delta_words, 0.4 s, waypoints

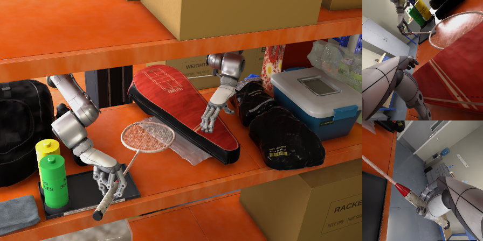R -170 954 1030, 6 95 -31, 98 -12 -18, 19, tips 17 40 134, 26 75 135, 6 76 135, -11 46 60. L 193 958 1443, 17 98 -13, 62 0 79, 104, tips 6 34 118, 25 -136 118, 6 -137 118, -11 -137 115. Base. Camera 1064, 3 55 83, 100 -5 0

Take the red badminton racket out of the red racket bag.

R up 1 tipaway 0 close 15t510543474i497476492m500478491r500499501 L left 8 down 6 near 9 cw 2t500501500i500500500m500499499r500500500 B500500500
